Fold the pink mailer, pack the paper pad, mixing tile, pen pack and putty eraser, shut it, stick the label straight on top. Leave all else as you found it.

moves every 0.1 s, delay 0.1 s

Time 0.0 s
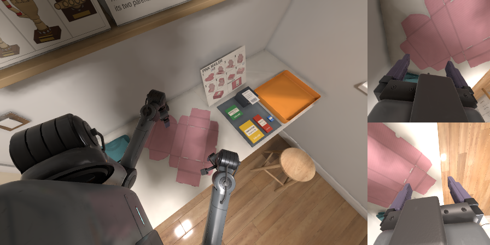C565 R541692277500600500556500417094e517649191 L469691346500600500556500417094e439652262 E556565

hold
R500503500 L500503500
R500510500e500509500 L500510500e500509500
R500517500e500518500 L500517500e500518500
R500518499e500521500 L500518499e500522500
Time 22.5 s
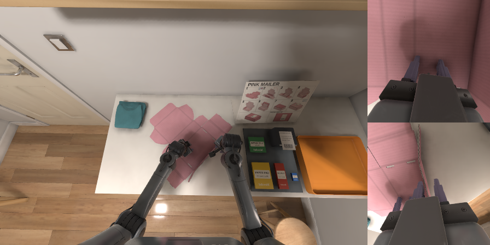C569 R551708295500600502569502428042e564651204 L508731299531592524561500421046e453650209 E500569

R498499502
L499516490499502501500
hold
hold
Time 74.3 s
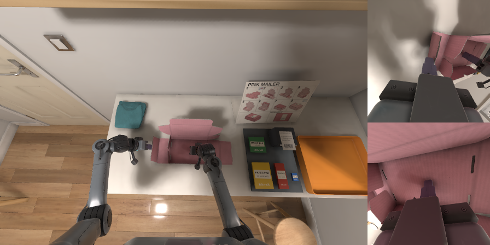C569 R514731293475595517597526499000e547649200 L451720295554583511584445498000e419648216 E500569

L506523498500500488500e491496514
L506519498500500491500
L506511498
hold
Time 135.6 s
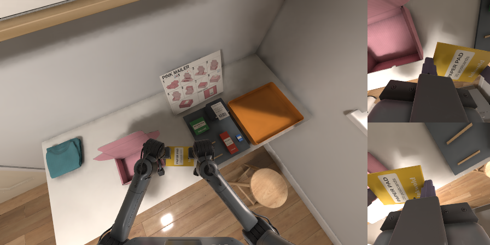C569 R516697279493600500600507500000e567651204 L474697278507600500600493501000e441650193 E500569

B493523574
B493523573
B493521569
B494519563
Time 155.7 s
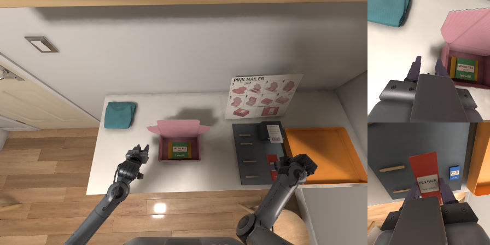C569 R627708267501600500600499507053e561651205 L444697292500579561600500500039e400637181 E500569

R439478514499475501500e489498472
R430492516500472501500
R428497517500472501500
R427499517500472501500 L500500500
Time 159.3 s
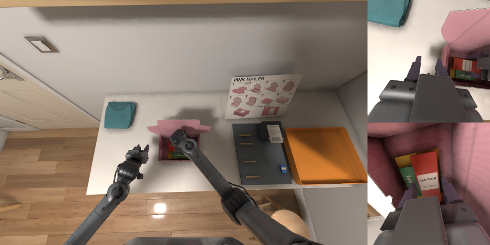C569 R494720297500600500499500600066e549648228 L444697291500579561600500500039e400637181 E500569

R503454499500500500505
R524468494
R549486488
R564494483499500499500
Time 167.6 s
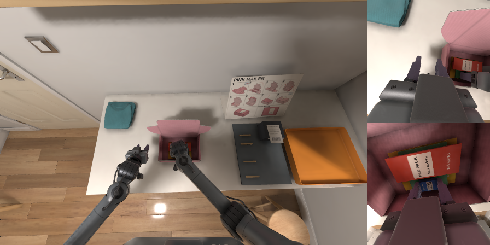C569 R494726285501600500600499501044e547649217 L444697291500579561600500500039e400637181 E500569

hold
hold
hold
R501496501
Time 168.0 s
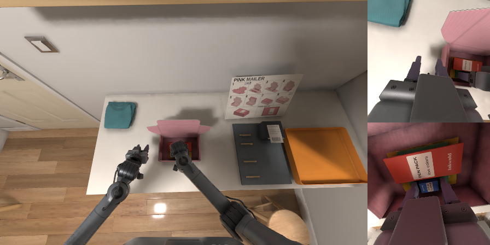C569 R494727285501600500600499501058e547649217 L444696292500579561600500500039e400637181 E500569

R500483500
R500468500
R500456500
R500453500
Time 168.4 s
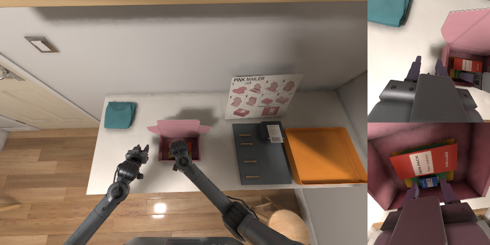C569 R494717285501600500600499501058e552650218 L444697291500579561600500500039e400637181 E500569

R499470500499500500500
hold
R500500500
hold
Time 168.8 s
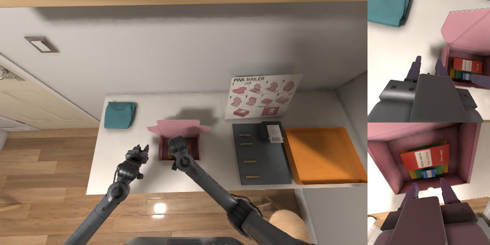C569 R494707285501600500600499501058e554650219 L444697291500579561600500500039e400637181 E500569

hold
hold
B498496500
B491486500
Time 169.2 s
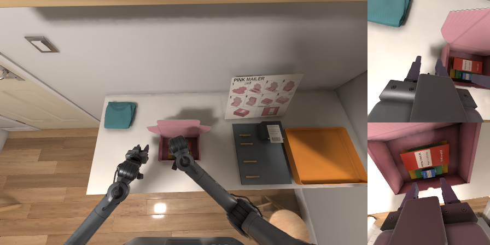C569 R494707285501600500600499501058e554650219 L444696292500579561600500500039e400637181 E500569

R502500499 B481474500
B474464500
B472461500
B475465500
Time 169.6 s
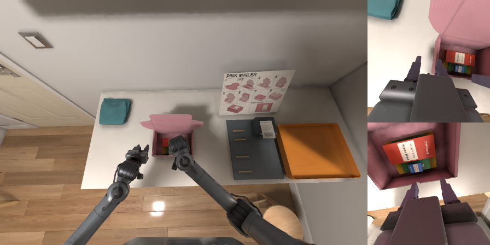C569 R494707285501600500600499501058e554650219 L444697291500579561600500500039e400637181 E500569

B482475500
B491488500
hold
hold
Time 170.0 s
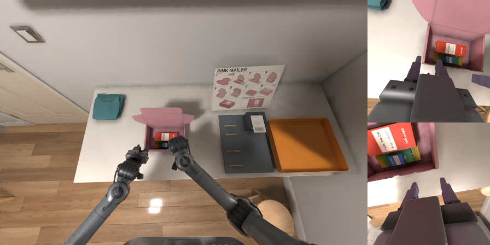C569 R494707285501600500600499501058e554650219 L444697291500579561600500500039e400637181 E500569

hold
hold
hold
hold
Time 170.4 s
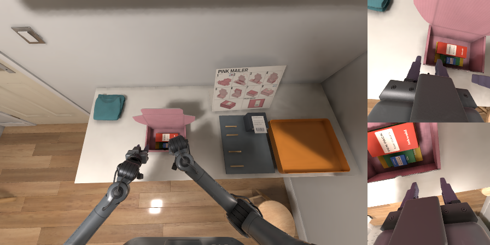C569 R494707285501600500600499501058e554650219 L444697292500579561600500500039e400637181 E500569

R514495511511500500482 L482500512503500500500
R529490522523500500500 L464500525507500500500
R536488528528500500500 L457498531509500500500
R536487529530499500500 L458496532508502500500
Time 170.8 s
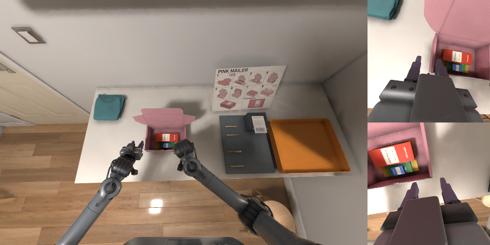C569 R504703293501596528600499501048e572650221 L432696300500574568600500500039e395635183 E500569

R536487529531499500500 L470493527505513500500
R535486528529498501500 L484491520501524501500
R527484525522494500500 L490490515498529502500
R518484522515489499500 L493489513497531502500
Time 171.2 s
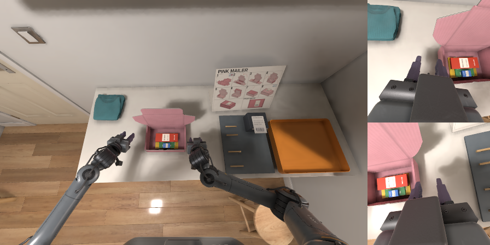C569 R519697305498577564600498505040e595641230 L422693310519571567596502471039e382628193 E500569

R509486517506484498500e524491488 L496490511497528501500
R504488512498480496500e519494484 L498491510497525501500
R501490509494479496500e512497488 L499491509497524501500
R500489510494479496500 L498490510498523501500
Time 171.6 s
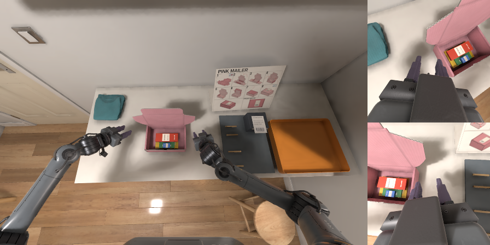C569 R521691312483576563594494532040e604638226 L421689315542574552576502436039e373620208 E500569

R499488509494479495500 L498491510498523501500
R499488508493479495500 L498492509497524502500
R499488510493478495500e483503520 L498491510497524502500
R498487511493477495500e485496535 L499491511498525501500
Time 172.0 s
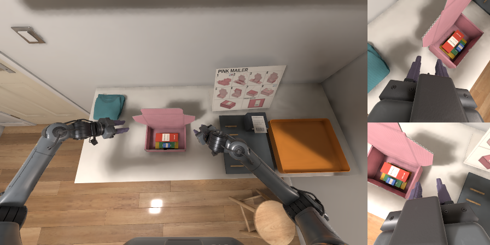C569 R520685316471582549578491562040e600639229 L420685319556577531549500413039e373616226 E500569

R499486512492475494500e485490547 L500492511498527501500
R498484513491472493500e487480557 L501493511497527502500
R497483513491471493500e493466564 L504494515498519502500
R498484513491471493500e496456564 L508495519499509501500e515486536
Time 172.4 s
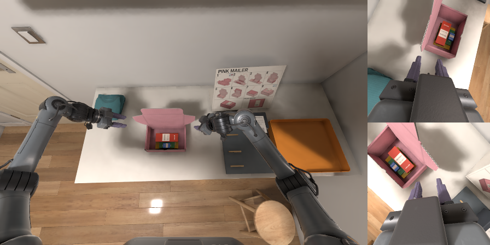C569 R519679321464590526546494588040e596630252 L420681324561579508515498401039e380611248 E500569

R499487511491472494500e493453558 L506499512e508490520
R497489511492475494500e488454550 Le503496507
R493492514495483496500e484463538
R490494517497492498500e484474526 L500500500500500500500
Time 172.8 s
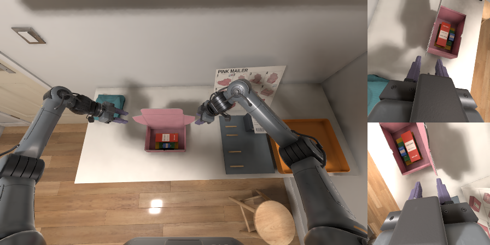C569 R518674327466594503512501599040e592612273 L422681328561579506512497401039e381608254 E500569

R493497512e489486514
hold
R500500500
hold
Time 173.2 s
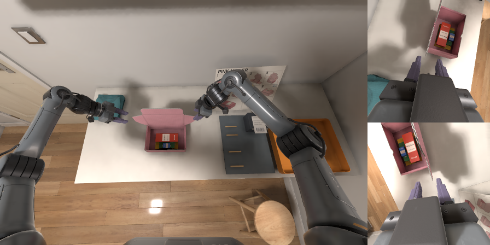C569 R516673330467594501510503599040e589608277 L422681328561579505512497401039e382608254 E500569

hold
hold
R499500500
hold
hold
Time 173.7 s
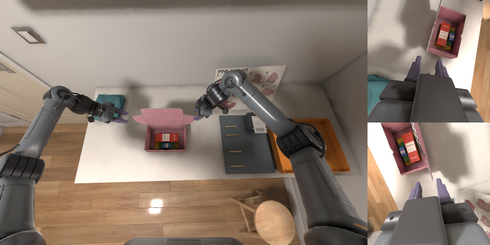C569 R516673330467594501510502599040e588608277 L422681328561579505512497401039e382608254 E500569

hold
R497509500e500499500 L506507500e501500501
R494518500501501500500e499498501 L511515501e503500504
R492525500e498498502 L516521502e506501506
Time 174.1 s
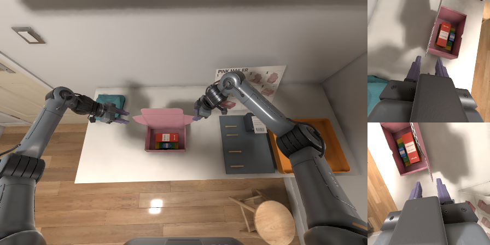C569 R514677330467594502511502599040e588607277 L424684328561579505512497401039e382608255 E500569

R491527501e494501502 L518523502e509505506
R492524501 L516521502e510507505
R493519500500500501460 L512516501501500500461
R496511500 L507509501
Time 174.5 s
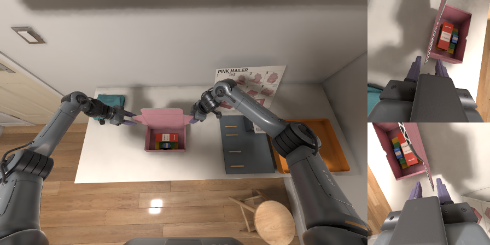C569 R510687330466594502511502599040e584609278 L431693329562579506512498401039e386610257 E500569

hold
hold
hold
hold
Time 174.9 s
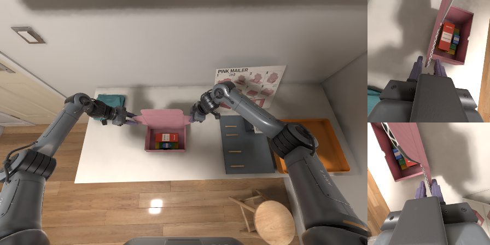C569 R510688330466594502511502599007e584609277 L432694329561579506512498401018e387611257 E500569

hold
hold
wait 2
R499501495502512500500 L502501493501489500500
R498502489503523499500 L503502487503477501500
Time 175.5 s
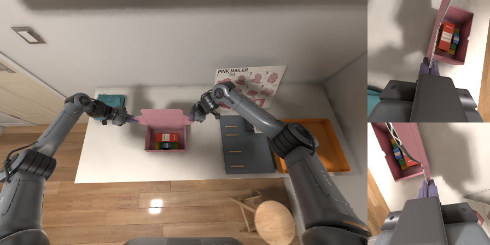C569 R510688330466594503513501599006e586611276 L432694329561579507514498401006e384612252 E500569

R495503484502529500500 L504503482503470500500
R493502487501533500500 L506502484501466500500
R491502489500536500500 L510502485500463499500
R489502488501538500500 L512502485501462499500
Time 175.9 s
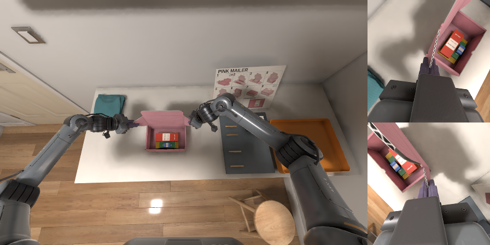C569 R509688325471593522557498582006e591619268 L434694323550578537558501418006e374617227 E500569

R488503487502538501500 L514503486504462498500
R487504488504536501500 L516504487506463498500
R487505488506534502500e482518488 L517505488508465497500
R487506487508531503500e486515489 L516506490510468496500e539538461
